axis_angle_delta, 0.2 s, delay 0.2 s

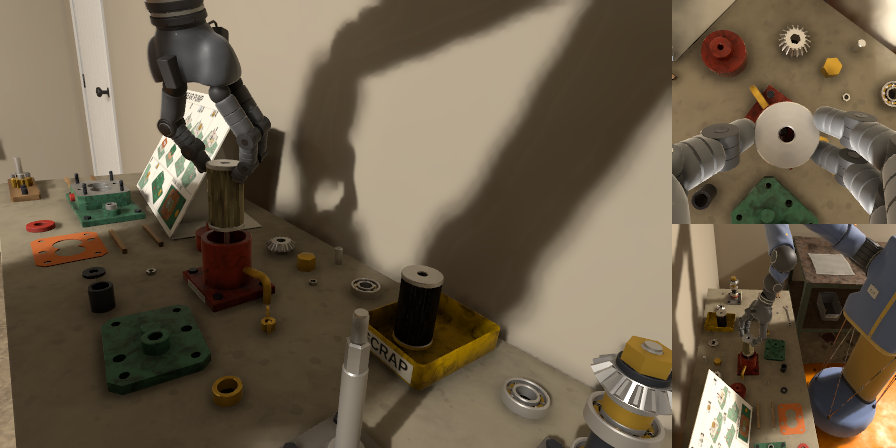R 749 -125 1049, 37 3 -93, 15 -99 3, 43, tips 0 -33 176, 15 32 178, -15 33 178. Base. Camera 330 -503 1163, 85 40 -34, 44 -89 7

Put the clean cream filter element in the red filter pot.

position: 0.0 0.1 -6.0; rotation: 0.65 -0.74 0.19 0.2; gripper: 2.8; thumb: 0.0 0.9 -0.2; index: 0.0 -0.8 -0.2; middle: 0.0 -0.8 -0.2
base: 0.0 0.0 0.0
